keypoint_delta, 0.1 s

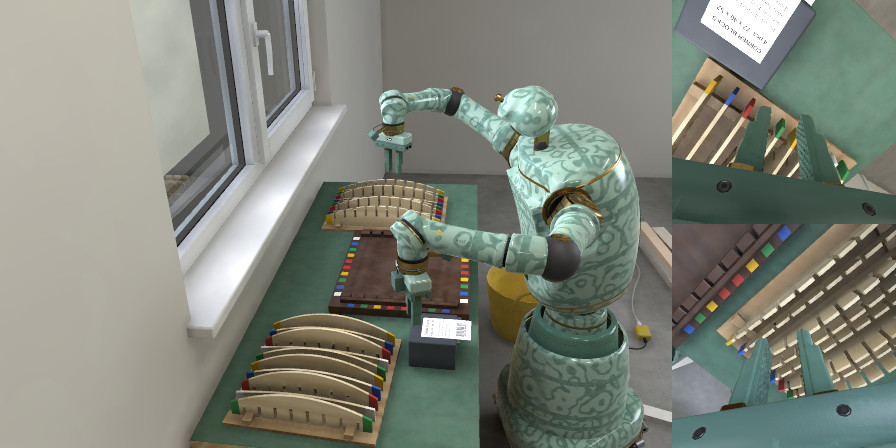R 140 781 1916, 0 100 0, -78 0 63, 25. L 124 836 1182, 1 100 -1, 20 -1 -98, 25. Base. Camera 1001, -3 45 89, 100 6 0

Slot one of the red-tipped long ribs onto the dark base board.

R493503519494499495504499505 L500500500
